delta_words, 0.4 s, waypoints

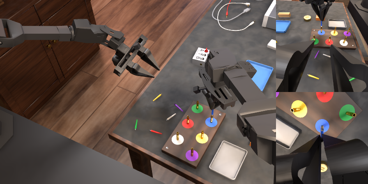R 151 750 574, 0 100 -1, -32 1 95, 3. L -24 683 675, 76 47 -45, -59 21 -78, 28. Camera 853, -8 75 65, 99 11 0

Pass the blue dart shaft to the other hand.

R cw 46 close 3 L right 0
